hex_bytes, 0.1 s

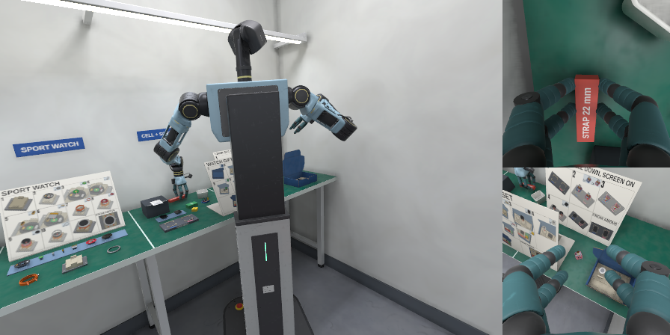R 264 124 1467, -65 70 31, 43 0 90, 48, tips 19 -32 131, 19 32 131, -19 33 131, -19 -33 131. L -481 480 1397, -2 100 -1, 70 1 -71, 23, tips 19 20 130, 19 -19 130, -19 -19 131, -19 20 130. Base. Camera 506, -2 23 97, 100 8 0

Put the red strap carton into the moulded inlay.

80080080080080080090A80080080080080080080080080080080080082B823718800800800EEC8008008008008008008007F2808800800800800800800
